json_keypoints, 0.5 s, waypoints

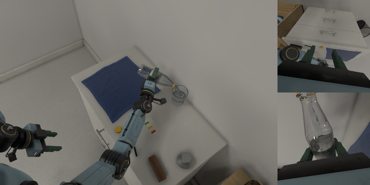R 718 -416 120, 98 -18 0, 0 1 -100, 58. L 264 -71 173, 34 -44 -83, 79 61 0, 55. Camera 10 -444 1006, 54 9 -83, 18 -98 1
{"right": {"points": [599.6, -394.8, 119.8, 717.6, -416.2, 159.2, 717.8, -415.7, 80.7]}, "left": {"points": [223.5, -17.7, 272.7, 294.0, -47.6, 173.0, 234.7, -93.4, 172.9]}}

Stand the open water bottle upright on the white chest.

{"right": {"points": [599.5, -394.9, 121.9, 717.3, -416.6, 160.1, 718.0, -415.4, 85.2]}, "left": {"points": [223.0, -17.7, 272.8, 293.5, -47.6, 173.1, 234.3, -93.4, 173.0]}}
